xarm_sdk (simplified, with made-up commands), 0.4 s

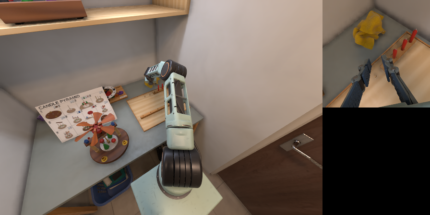R 788 -302 154, 55 -32 -77, -51 -86 -1, 30. Base. Camera -13 93 789, 56 -35 -74, -53 -85 0
arm.set_servo_cartesian([788.2, -301.9, 154.1, -179.2, -39.7, -31.1])
arm.set_gripper_position(184)
base.move(0.0, 0.0, 0.0)

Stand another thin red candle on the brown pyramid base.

arm.set_servo_cartesian([794.5, -372.4, 138.6, -179.2, -40.0, -31.1])
